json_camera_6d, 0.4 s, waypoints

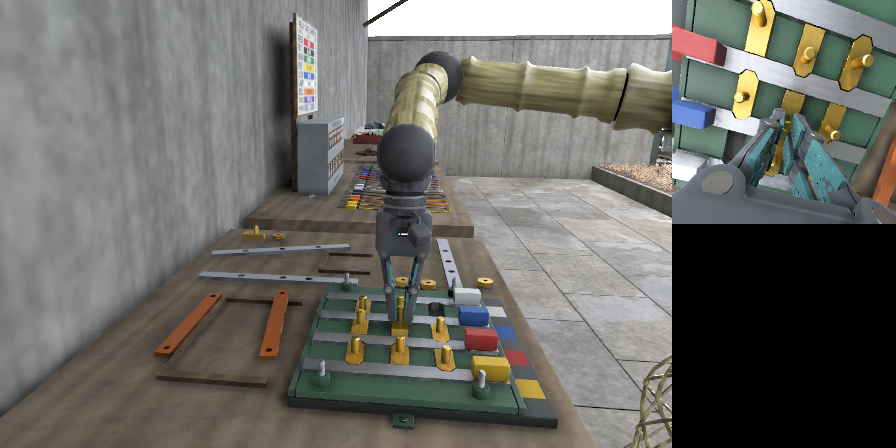R 99 125 761, -1 98 19, -99 -3 12, 11. Base. Camera 373, 1 -97 -26
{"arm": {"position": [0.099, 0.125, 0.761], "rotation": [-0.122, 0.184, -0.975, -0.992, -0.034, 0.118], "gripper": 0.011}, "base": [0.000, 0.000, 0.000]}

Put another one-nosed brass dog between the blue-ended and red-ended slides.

{"arm": {"position": [0.098, 0.131, 0.759], "rotation": [-0.122, 0.269, -0.955, -0.992, -0.030, 0.119], "gripper": 0.001}, "base": [0.000, 0.000, 0.000]}
